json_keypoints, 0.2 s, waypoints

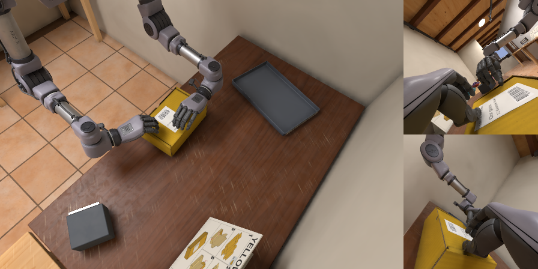R 431 -81 902, 22 67 -71, 22 68 70, 15, tips 15 31 125, 22 62 126, 5 61 126, -12 61 121, -31 62 109. L 505 -2 907, 8 -70 -71, -9 70 -71, 28, tips 18 -26 124, 22 -69 125, 5 -69 125, -13 -70 121, -33 -70 109. Base. Camera 890 -363 1769, -29 39 -87, 75 66 5
{"right": {"points": [404.8, -160.9, 987.2, 427.4, -92.8, 889.5, 435.1, -69.0, 914.2], "thumb": [15.0, 31.3, 124.7], "index": [21.7, 61.7, 125.6], "middle": [5.0, 61.4, 125.5], "ring": [-12.1, 61.4, 121.5], "little": [-31.3, 62.5, 109.4]}, "left": {"points": [495.4, 82.4, 991.9, 502.9, 14.7, 890.2, 507.2, -18.9, 924.2], "thumb": [18.5, -26.1, 124.0], "index": [22.5, -69.1, 125.3], "middle": [5.0, -69.2, 125.5], "ring": [-12.8, -69.7, 121.4], "little": [-33.0, -70.5, 109.2]}, "base": [0.0, 0.0, 0.000]}

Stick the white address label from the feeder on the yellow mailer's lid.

{"right": {"points": [403.3, -161.2, 1003.2, 424.2, -97.6, 900.8, 434.7, -65.2, 934.2], "thumb": [14.6, 18.7, 126.6], "index": [22.0, 61.8, 125.1], "ring": [-12.3, 61.3, 121.5], "little": [-31.2, 62.4, 109.6]}, "left": {"points": [493.5, 84.0, 1005.6, 500.7, 24.3, 895.9, 506.7, -25.1, 945.8], "thumb": [4.1, -3.5, 123.5], "index": [22.4, -69.4, 125.4], "ring": [-12.7, -69.6, 121.3], "little": [-33.3, -71.1, 109.1]}, "base": [0.0, 0.1, 0.000]}
